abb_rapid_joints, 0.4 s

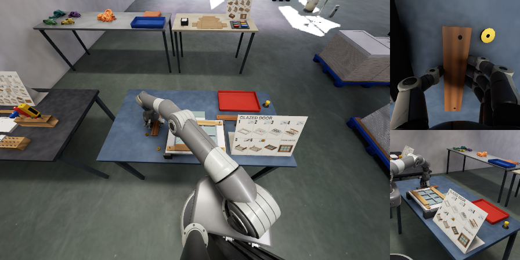R joints -46 82 19 33 -42 78 -65, 537 595 825, 0 0 -100, -17 99 0, 46, tips 0 -36 175, 30 33 178, 0 34 178, -30 34 178. Torso joints 825. Base. Head 11 57. Camera 9 171 1680, 53 10 -84, 19 -98 0
MoveAbsJ [-46.0,82.1,18.5,33.4,-42.4,78.2,-64.8], vmax, fine, tool0;
g_MoveTo 46.4;
Set_thumb [0.0,-36.2,175.2];
Set_index [30.3,33.5,178.0];
Set_middle [0.0,33.5,178.2];
Set_ring [-30.3,33.7,177.7];
Set_torso [824.5];
Set_base [0.0,0.0,0.0];
Set_head [11.1,57.0];

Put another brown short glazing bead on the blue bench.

MoveAbsJ [-45.9,81.9,18.5,33.7,-42.3,78.1,-64.3], vmax, fine, tool0;
g_MoveTo 48.6;
Set_thumb [0.0,-37.3,175.2];
Set_index [30.3,34.6,178.0];
Set_middle [0.0,34.7,178.2];
Set_ring [-30.3,34.8,177.7];
Set_head [11.1,57.1];
